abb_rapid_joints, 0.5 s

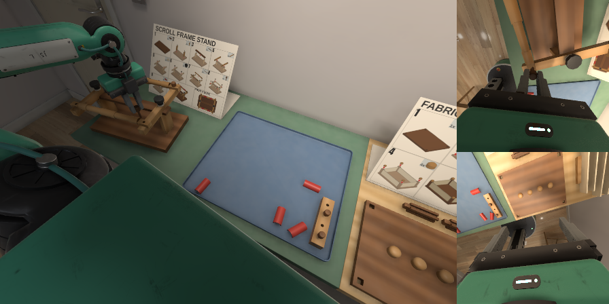R joints 116 65 -93 118 -70 103 -125, 462 -319 388, 0 0 -100, 0 -100 0, 110. L joints 66 107 -72 119 -86 83 -85, 344 576 220, 0 0 -100, 99 -14 0, 16. Torso joints 667. Base. Head 37 53. Camera 113 45 650, 48 36 -80, 60 -80 0
T_ROB_R: MoveAbsJ [116.4,65.0,-93.4,118.2,-70.2,102.6,-124.9], vmax, fine, tool0;
T_ROB_R: g_MoveTo 110.0;
T_ROB_L: MoveAbsJ [66.3,107.5,-71.6,119.3,-86.0,82.8,-85.5], vmax, fine, tool0;
T_ROB_L: g_MoveTo 16.2;
Set_torso [667.0];
Set_base [0.0,0.0,0.0];
Set_head [36.6,52.8];

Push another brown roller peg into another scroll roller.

T_ROB_L: MoveAbsJ [65.8,107.5,-71.8,121.0,-86.4,82.1,-83.3], vmax, fine, tool0;
T_ROB_L: g_MoveTo 0.3;
Set_head [36.5,52.8];
